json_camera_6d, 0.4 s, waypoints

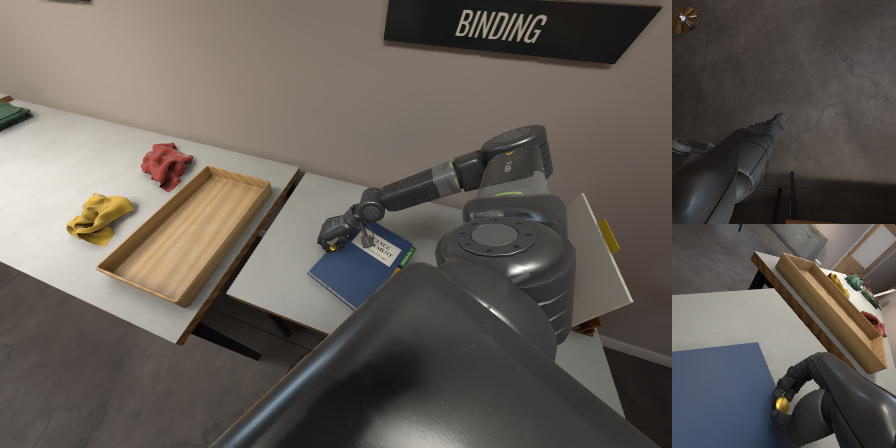R -7 78 738, 0 60 80, -100 0 0, 13, tips 15 33 124, 24 59 125, 6 64 125, -10 43 55, -22 42 50. L -514 308 137, -37 -2 93, -11 -99 -7, 28, tips 56 -104 74, 26 -140 101, 4 -153 102, -18 -145 98, -40 -123 85. Base. Head -41 53. Camera 1456, 0 -60 -80
{"right": {"position": [-0.007, 0.078, 0.738], "rotation": [0.002, 0.800, -0.600, -1.000, 0.003, 0.000], "gripper": 0.013, "thumb": [0.015, 0.033, 0.124], "index": [0.024, 0.059, 0.125], "middle": [0.006, 0.064, 0.125], "ring": [-0.010, 0.043, 0.055], "little": [-0.022, 0.042, 0.050]}, "left": {"position": [-0.514, 0.308, 0.137], "rotation": [-0.921, 0.128, -0.368, -0.110, -0.991, -0.071], "gripper": 0.028, "thumb": [0.056, -0.104, 0.074], "index": [0.026, -0.140, 0.101], "middle": [0.004, -0.153, 0.102], "ring": [-0.018, -0.145, 0.098], "little": [-0.040, -0.123, 0.085]}, "base": [0.000, 0.000, 0.000], "head": [-0.714, 0.923]}

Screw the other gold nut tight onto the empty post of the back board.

{"right": {"position": [-0.007, 0.078, 0.738], "rotation": [0.003, 0.800, -0.601, -1.000, 0.004, 0.001], "gripper": 0.000, "thumb": [0.017, 0.045, 0.120], "index": [0.023, 0.054, 0.123], "middle": [0.006, 0.056, 0.122], "ring": [-0.010, 0.043, 0.055], "little": [-0.022, 0.042, 0.050]}, "left": {"position": [-0.454, 0.340, 0.273], "rotation": [-0.852, 0.504, -0.139, -0.507, -0.862, -0.014], "gripper": 0.028, "thumb": [0.055, -0.104, 0.074], "index": [0.027, -0.143, 0.097], "middle": [0.004, -0.153, 0.103], "ring": [-0.018, -0.145, 0.098], "little": [-0.040, -0.123, 0.085]}, "base": [0.000, 0.000, 0.000], "head": [-0.711, 0.923]}
